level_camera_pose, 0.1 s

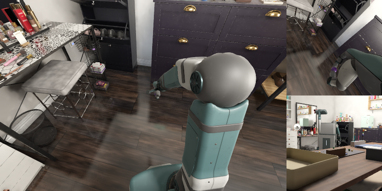R 82 588 559, 0 100 0, -11 0 99, 5, tips 17 30 106, 19 56 108, 7 44 66. Base. Head -8 47. Camera 1239, 0 73 69, 100 0 0
R520647390500600500489500599005t500500500i500500500m500500500 B500500500 E500500

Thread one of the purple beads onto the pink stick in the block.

R520642390500600500489500599003t499501500i500497498
